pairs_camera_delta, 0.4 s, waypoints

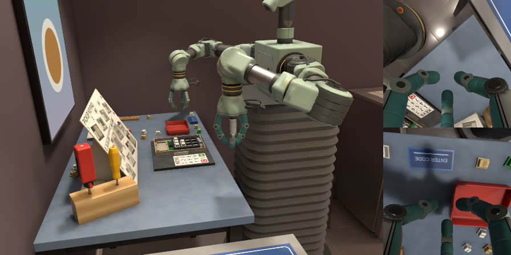R -55 -107 1671, 3 93 35, -29 35 -89, 31, tips 0 -24 146, 20 11 146, -21 12 147. L 123 40 1010, 4 93 36, -3 36 -93, 25, tips 0 20 147, 18 -10 147, -18 -10 147. Base. Camera 1446, -4 -94 -35

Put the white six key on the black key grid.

R: position x=-28 y=+18 z=-26 rotation rx=-2.5 ry=-23.3 rz=-8.3 grip=+1 index index_x=+1 index_y=+0 index_z=+0 middle middle_x=+0 middle_y=+0 middle_z=+0 | L: position x=-1 y=-1 z=+1 grip=-1 thumb thumb_x=+0 thumb_y=+0 thumb_z=+0 index index_x=+0 index_y=+0 index_z=+0 middle middle_x=+1 middle_y=+0 middle_z=+0 | base forward=+0 left=+0 turn_left=+0.0
